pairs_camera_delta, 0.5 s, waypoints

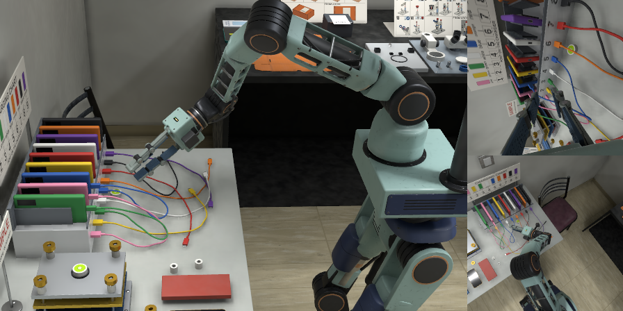R -241 35 1636, -74 66 -12, 34 53 78, 32. Base. Camera 1041, 4 -85 -53

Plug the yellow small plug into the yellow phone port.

position x=+66 y=-12 z=+3 rotation rx=+21.8 ry=+20.2 rz=-16.6 | base forward=+0 left=+0 turn_left=+0.0
